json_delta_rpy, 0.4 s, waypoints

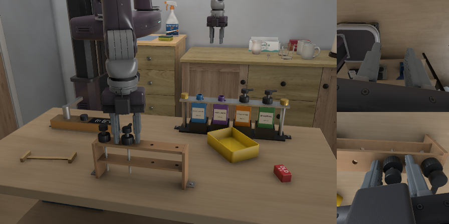R 273 -611 118, 0 0 -100, -96 -28 0, 40. L 365 366 202, 0 0 -100, 99 -17 0, 39. Base. Camera 555 -1223 453, -25 89 -38, 96 27 -2

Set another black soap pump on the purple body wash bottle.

{"right": {"position": {"x": 0.5, "y": 0.2, "z": 3.2}, "grip": 0.26}, "left": {"position": {"x": 0.1, "y": -0.1, "z": 0.0}, "rotation": {"roll": -0.1, "pitch": 0.0, "yaw": 0.0}}, "base": {"forward": 0.1, "left": 0.0, "turn_left": 0.0}}
